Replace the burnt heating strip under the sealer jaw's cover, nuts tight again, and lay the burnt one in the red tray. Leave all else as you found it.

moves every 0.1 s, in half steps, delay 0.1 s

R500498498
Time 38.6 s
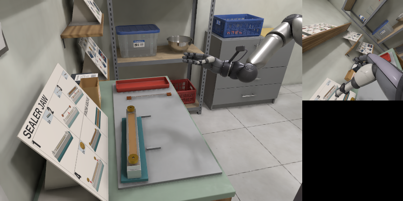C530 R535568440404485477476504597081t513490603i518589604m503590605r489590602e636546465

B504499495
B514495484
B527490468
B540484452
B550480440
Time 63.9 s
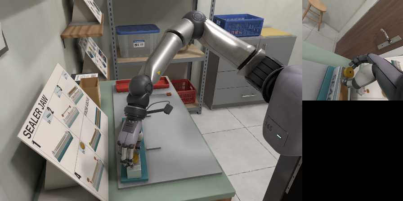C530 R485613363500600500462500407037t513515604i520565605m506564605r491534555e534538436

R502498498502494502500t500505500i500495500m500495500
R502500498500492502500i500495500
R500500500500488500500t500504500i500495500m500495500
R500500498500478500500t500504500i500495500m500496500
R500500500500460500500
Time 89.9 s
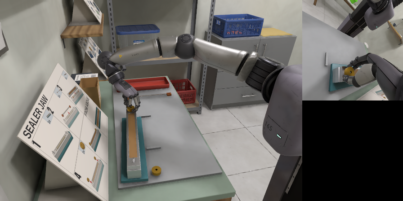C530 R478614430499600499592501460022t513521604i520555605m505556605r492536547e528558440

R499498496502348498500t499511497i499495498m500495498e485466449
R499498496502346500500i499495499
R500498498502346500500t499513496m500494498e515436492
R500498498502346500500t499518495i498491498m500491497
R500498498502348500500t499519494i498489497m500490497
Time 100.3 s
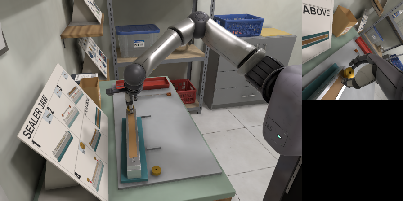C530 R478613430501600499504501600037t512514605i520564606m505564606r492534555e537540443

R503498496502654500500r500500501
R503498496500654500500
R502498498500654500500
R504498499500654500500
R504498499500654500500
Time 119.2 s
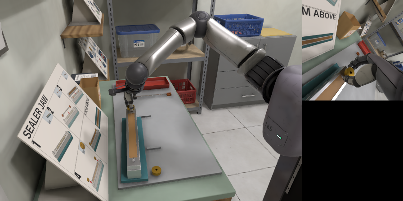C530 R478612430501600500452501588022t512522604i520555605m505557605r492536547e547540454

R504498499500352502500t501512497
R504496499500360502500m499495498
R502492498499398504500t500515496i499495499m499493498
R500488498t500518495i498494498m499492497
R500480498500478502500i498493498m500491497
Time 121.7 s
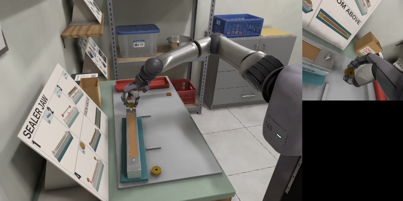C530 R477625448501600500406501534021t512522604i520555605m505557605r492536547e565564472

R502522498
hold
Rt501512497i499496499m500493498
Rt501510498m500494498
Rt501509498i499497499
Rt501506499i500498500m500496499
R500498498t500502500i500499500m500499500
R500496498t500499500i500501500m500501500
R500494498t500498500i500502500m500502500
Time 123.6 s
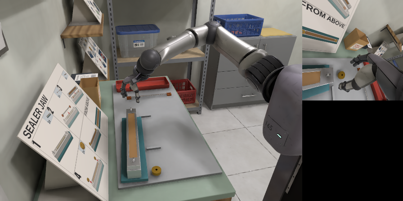C530 R478608438501600499439501579060t513502605i520575606m505576606r492534555e553547462

R508498404502640502500
R510498404502640500500
R510500402500640500500e412496366
R512500403500638500500e430500369
R512498403500638500500e443508377
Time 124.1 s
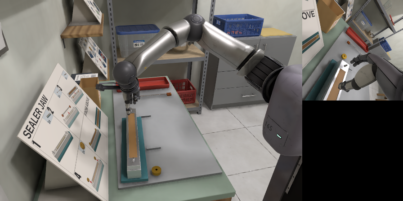C530 R479608418500600499533501594060t513502605i520575606m505576606r492534555e532541434

R512496403500638500500e454522398
R510498404500638500500
R509504410500630500500
R509512423500614500500
R507524449500578500500
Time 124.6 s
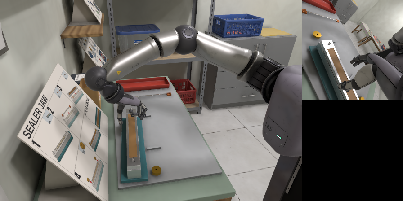C530 R481608400500600500596500528060t513502605i520575606m505576606r492534555e524547419

R506532473498542500500
R503526490
hold
hold
hold
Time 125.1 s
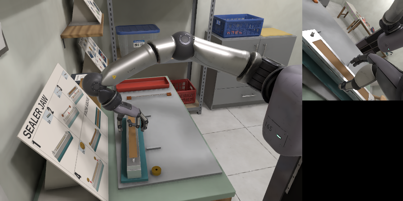C530 R481613396500600499599500510060t513502605i520575606m505576606r492534555e523550419

hold
R502498498
R502500498t500502500i500497500m500496500
R504510499502502500500t500510500i500489500m500488500
R506520501m500488500
R504526501t500509500i500489500m500488500
R502524500t500509500i500495500m500494500
R502514498t500499500i500499500m500499500
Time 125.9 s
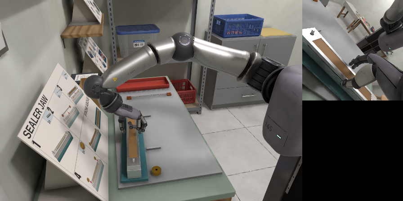C530 R482616397500600500600500509038t513512605i520563606m505563606r492534555e523551419

Rt500503499i500498499m500498499r500500499
Rt500508498i499495499m500495498r500500497
Rt501513498i499493499m500493498
Rt500511498
Rt501514498i500491499m499491498r500500498
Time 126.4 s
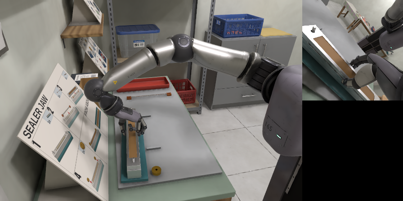C530 R482618397500600500600500509034t513515604i520561605m506561605r492534553e522552419

Rr500500498
Rr500500498
R500494498t501515497m500492498r500500498
R500490498
R500484498r500500498
R502476498
R502470498
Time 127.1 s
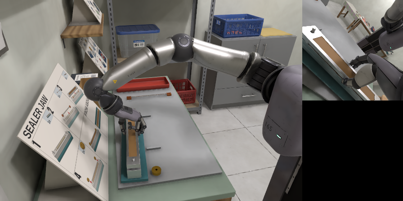C530 R482616397500600500600500509033t513515604i520560606m505560606r492534549e523551419

R502466498r500501499
R502464498
R502462498
R502462498
R502468498r500501499
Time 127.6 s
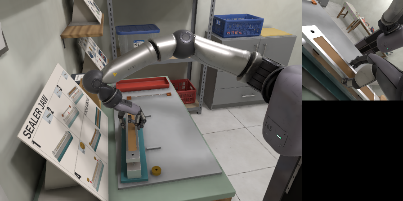C530 R482609397500600500600500509033t513514604i520560606m505560606r492535548e524548419

R502478498
hold
hold
hold
R516496500
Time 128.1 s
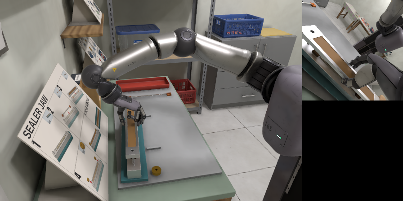C530 R481607397500600500600500509033t513514604i521560606m505560606r492536547e524547419

R536496505
R567494512
R594494518
R616494523
R624498524
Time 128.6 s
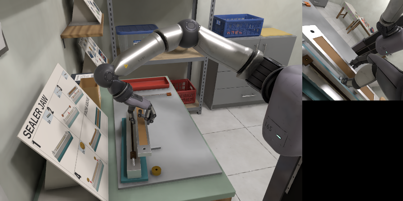C530 R495607399500600500600500509033t513514604i520560606m505560606r492536547e531540431

R620512523e556484589
R608534520e544500575
R577562515
R543584508
R518592503
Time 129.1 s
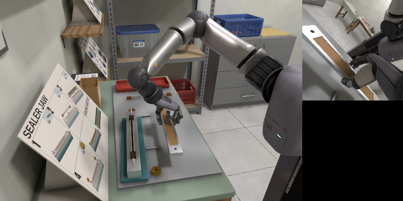C530 R514615403500600500600500509033t513514604i521560606m505560606r492536547e538540444

R504588499
R502568498
R502544498
R502522498
hold
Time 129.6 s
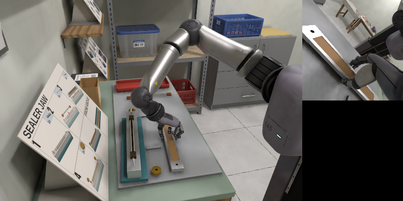C530 R514629403500600500600500509033t513514604i521560606m505560606r492536547e534545442

hold
hold
Rt501511498i499494498m500494498
R500496498t500504500i500498500m500498500
R500494498t500499500i500501500m500501500
R500490498t500498500i500502500m500502500
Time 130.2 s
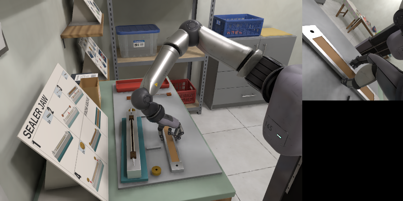C530 R514629403500600500600500509035t513513605i521561606m506561606r492536547e534546442

R502482498t500497500i500503500m500503500
R502474498t500496500i500504500m500504500
R502458498t500490500i500513500m500512500r500499504
R502446498t500494500i500511500
R502448498r500500505
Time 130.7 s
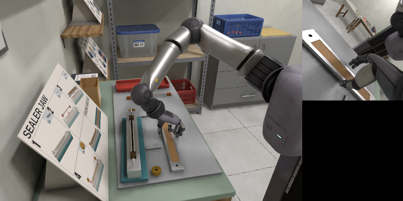C530 R514625403500600500600500509050t513506605i521569606m506569606r492535549e535544443

R502458498i499502499r500499505
R502474498
Rr500499503
Rm500500499
hold
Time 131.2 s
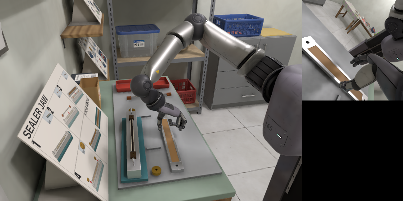C530 R515618403500600500600500509057t513505605i520574605m506574605r492534555e537541444

hold
Rm500499500
Rt500497500i499505501m499490498
Rt500491500i496510500m498475486
Rt500487499i495513499m499465467
Rt500488498i494510498m501474462
Rm501487472
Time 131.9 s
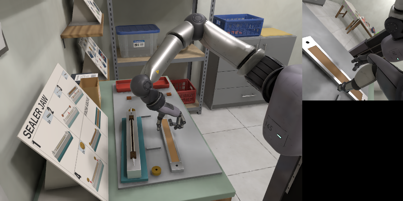C530 R515618403500600500600500509057t513495604i516585605m504543583r492534555e537541444

hold
Rm500499496
Rt500499500
Rt500501501i500498501
R500490498t500508500i500490498
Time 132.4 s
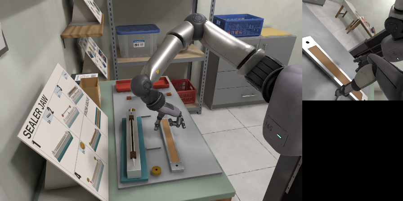C530 R515618403500600500600500509061t513489603i513589604m505536563r492534555e537541444

R500474498t500514496i500484491
R483456508t500515490i500486489
R457444520t500513487i500491488
R420450537t500504498i500498500m500500499
R389468553t500501497i500498497
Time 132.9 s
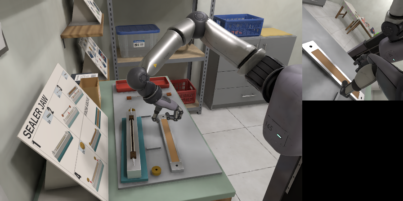C530 R509610406500600500600500509032t513508594i513570593m505536563r492534555e538539443

R370486562t500501499i500500499
R361496567t500504498i501495497m500500499r500500499
R376512559t500500498i500500499m500500501r499500500
R404532547t500501499m500500501r499500500
R441546528t500500498r500500501
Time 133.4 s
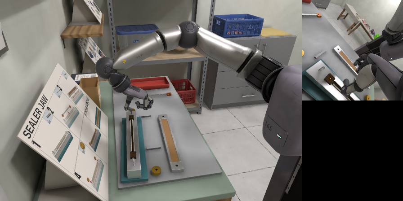C530 R483610419501600499600499509031t513509593i513568592m505536563r491534555e528548433

R472550514
R489540505
hold
hold
R502500498
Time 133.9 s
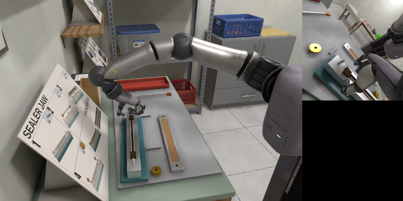C530 R479617421500600500600500509030t513510591i513569592m505536563r492534556e525554430

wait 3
R502500498i500499500
R504508499t500508499i501491500
R504518499t501511499i502488500
R504522499i501488500
R504518499t501509500i501492500
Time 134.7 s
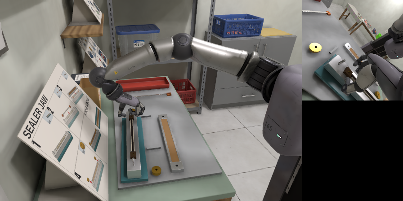C530 R479619421500600500600500509018t514517591i514560592m505536563r492534556e525554430

R502510498i501495500
R502504498i501496500
Rt500502500i500499500
Rt500496499i500498499m500500499r500500499
Rt500498499i501496498m500500497r500500497
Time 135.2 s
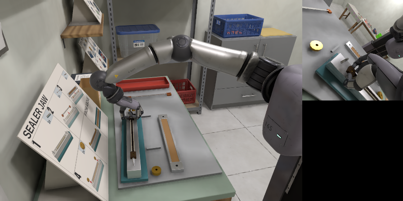C530 R479621421500600500600500509008t514524591i515553592m505536563r492534556e524555430

Rt500500498i501494497
Rt501505498i501493497m500500497
Rm500500497r500500498
R502492498i501494499r500500498
R502488498t500504498m500500497r500500498
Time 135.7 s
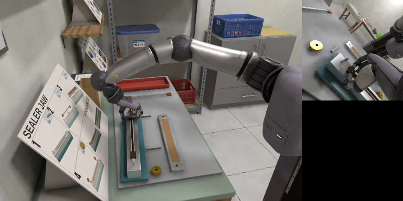C530 R480621421500600500600500509007t515524590i515550591m505536558r492534552e524555430

R502484498i501493497r500500498
R502482498t500503498m500500497r500500498
R504484499
R506488499t500502498i501494497m500500498r500501498
R508494499m500501498
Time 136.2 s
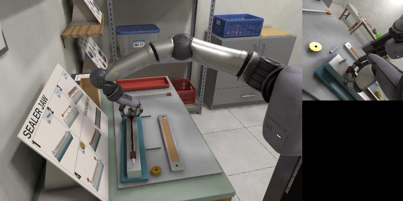C530 R480619421500600500600500509007t515524591i515551592m505536555r492534549e525554430

R508498499r500501498
R506500499
R504502499r500501499
hold
Ri501493497
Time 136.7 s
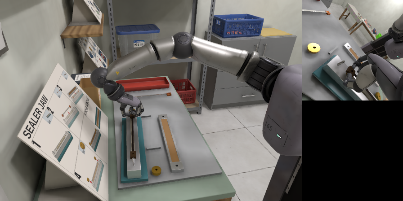C530 R481619421500600500600500509007t515524590i515550592m505537553r492536547e525553431

hold
Rt499503498i501493496
hold
hold
R502498498t500501499i501496498
R502496498t501500500i501500500
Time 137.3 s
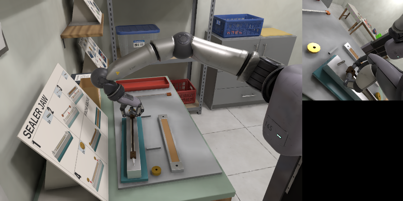C530 R481619421500600500600500509007t515524590i515551592m505537553r492536547e525553431

R502494498t500498500i500501500
R502490498t500497500i500503500
R503484492t499495501i499504500
R503478478t499494501i499508500m500499502r500499502
R506478444t499497500m500500505r500499504
R509484410t500500499m500499506r500498505
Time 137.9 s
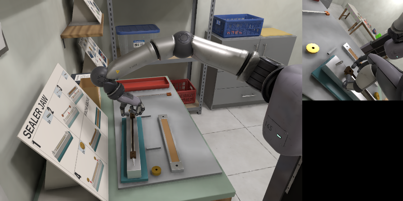C530 R481617419500600500600500509016t514518591i515557592m505537554r492535548e526552430

R511488384m500499506r500499505
R511492378m500500505r500499504
R511496398r500500503
R508498428r500500502
R506500460
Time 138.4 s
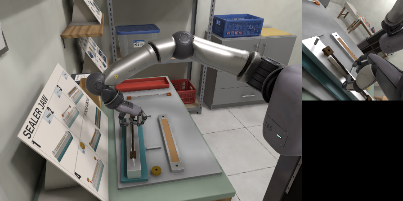C530 R482615398500600501600500510017t514519590i514560592m505537562r492534554e523551420

hold
hold
hold
hold
R502508498500502500500t500502500i500499499
R504516499500504500500t500503500i500496499m500500499r500500499
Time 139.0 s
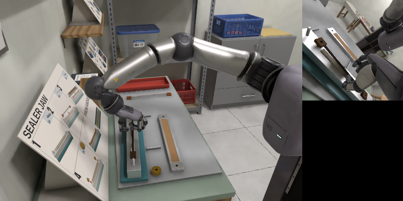C530 R483615395500600500600500509017t514519590i514560592m505537562r492534555e523551419

R504522499t500503500i500497500m500500501r500500501
R504520501t500501500i500499500m500500501r500500501
R502514498t500503499i500497499m500500499r500500499
Rt500501500i500499500m501500500r499500500
Ri500497500m500500499r500500499
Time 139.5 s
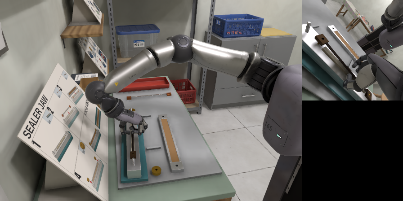C530 R483619395500600500600500508011t514523590i514556591m505537562r492534555e522553420

Rt500501501i500499501m500500501r500500501
Rt500501500i500498500
Rt500501500i500500501
Rt500503499i500496499m500500499r500500499
Rt500504500i500495500m500500501r500500499
Ri501495500m500500501r501500500
Rt500503500i500496500m500500501r500500501
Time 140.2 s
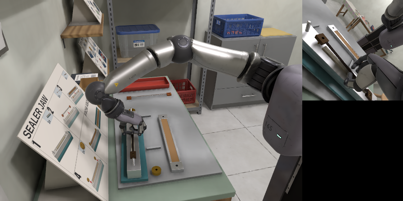C530 R483619395500600500600500508004t514527590i515551592m505536563r492534555e522553420

Rt500502500i500495500
Rt500502500i500495500
Rt500503500i501495500
Rt500503500i501495500
Rt501502498i501497498m500500499
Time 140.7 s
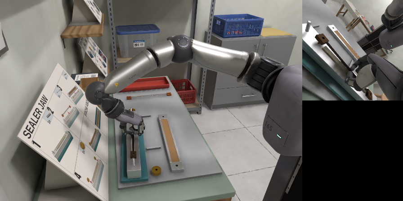C530 R483619395500600500600500508000t514529591i516545592m505536563r492534556e522553420

Rt501508495i501492494m500500498r500500498
Rt502513492i503488490m500500497
Rt502514492i503487491r500500497
R502498500t501512494i502489493m500500497
R502494500t501509497i502492496r500500498
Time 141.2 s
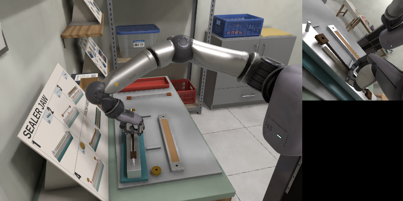C530 R483619395500600500600500508000t515531589i516543591m505537560r492534553e522553420

R502490500t501506498i501495497m500500497r500500498
R502486498t500502500i500497499r500500498
R502482498
R502480498
R502478498t501502499i501498498m500500501r500501501
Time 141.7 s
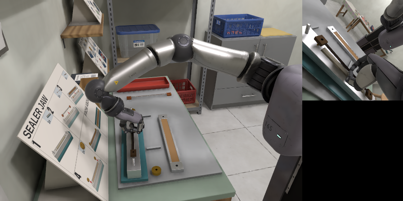C530 R483617395500600500600500508000t514531590i516543592m506537557r492534551e522552420

R502476498m500500502
R502472498
R502470498r500500501
R502474498
R502482498
